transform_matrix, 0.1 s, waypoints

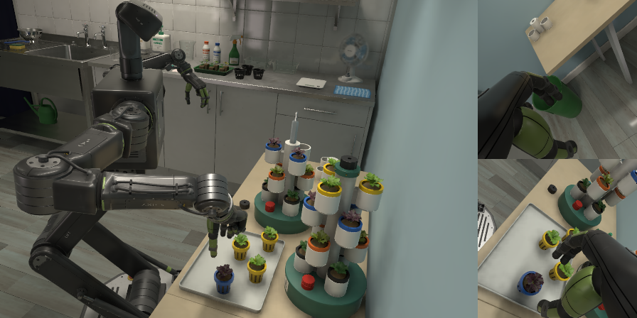R 271 -415 170, -1 -1 -100, 43 90 -1, 62, tips 15 8 124, 24 86 125, 6 86 125, -10 40 66, -21 39 60. L 204 537 213, 0 0 -100, -86 50 0, 62, tips 15 -9 125, 24 -85 125, 6 -85 125, -10 -40 66, -21 -39 59. Base. Camera 216 -1107 734, 11 89 -44, 99 -10 6
right matrix: -0.902 0.432 -0.010 0.271 0.432 0.902 -0.011 -0.415 0.005 -0.014 -1.000 0.170; gripper: 0.062; thumb: 0.015 0.008 0.124; index: 0.024 0.086 0.125; middle: 0.006 0.086 0.125; ring: -0.010 0.040 0.066; little: -0.021 0.039 0.060
left matrix: -0.505 -0.863 0.004 0.204 -0.863 0.505 0.001 0.537 -0.003 -0.003 -1.000 0.213; gripper: 0.062; thumb: 0.015 -0.009 0.125; index: 0.024 -0.085 0.125; middle: 0.006 -0.085 0.125; ring: -0.010 -0.040 0.066; little: -0.021 -0.039 0.059
base: 0.000 0.000 0.000

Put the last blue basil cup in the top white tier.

right matrix: -0.913 0.408 -0.002 0.284 0.408 0.913 -0.017 -0.403 -0.005 -0.016 -1.000 0.129; gripper: 0.064; thumb: 0.015 0.007 0.124; ring: -0.010 0.041 0.065; little: -0.021 0.039 0.059
left matrix: -0.505 -0.863 0.005 0.203 -0.863 0.505 0.001 0.537 -0.003 -0.004 -1.000 0.213; thumb: 0.015 -0.008 0.125; index: 0.024 -0.086 0.125; middle: 0.007 -0.086 0.125; little: -0.022 -0.039 0.060
